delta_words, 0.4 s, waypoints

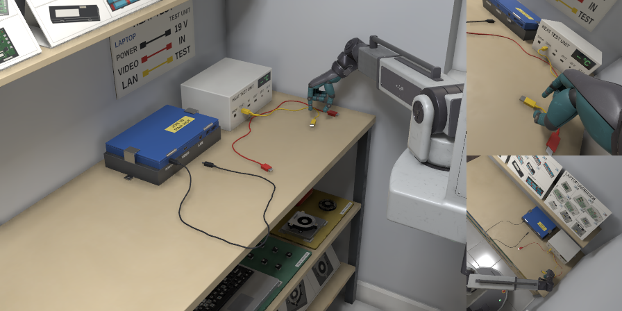R 264 1019 2038, -6 98 -20, -96 -1 28, 16, tips 15 23 122, 15 72 123, 7 36 87, -9 31 79, -18 32 70. Base. Camera 1074, -1 51 86, 100 2 0

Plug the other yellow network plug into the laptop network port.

R left 14 down 39 near 13 tipnear 3 open 1t500501500i500500500m500500500r500500500l500500501
